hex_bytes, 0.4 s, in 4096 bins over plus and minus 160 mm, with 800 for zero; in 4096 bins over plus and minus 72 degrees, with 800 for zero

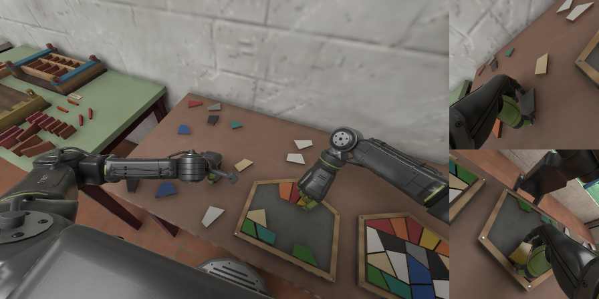R 273 571 242, 2 100 7, -61 6 -79, 34, tips 15 14 124, 15 81 125, 6 45 62, -10 43 56, -22 42 51. L -35 585 342, 0 100 1, -31 1 -95, 34, tips 15 -13 125, 15 -80 125, 6 -44 74, -10 -40 66, -21 -39 59. Base. Camera 605, 0 79 61, 100 0 0

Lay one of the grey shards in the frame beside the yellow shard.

801800816800800800CC98008008008008008008008008008008008008008008008017FF822800800800A02800800800800800800800800800800800800800800800800800800
